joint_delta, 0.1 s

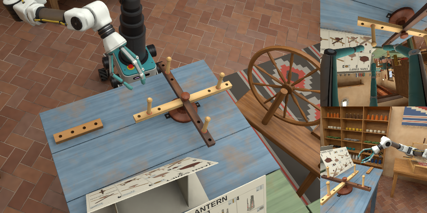R joints 75 65 -56 108 -109 59 143, 673 -212 232, 71 30 -64, 0 91 42, 60, tips 0 -36 199, 32 18 199, -31 18 200. Torso joints 274. Base. Camera 1384 -469 1187, -50 25 -83, 38 92 5

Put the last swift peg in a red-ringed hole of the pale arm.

R517533521531538530498500t500500500i500500500m500500500 B500500500
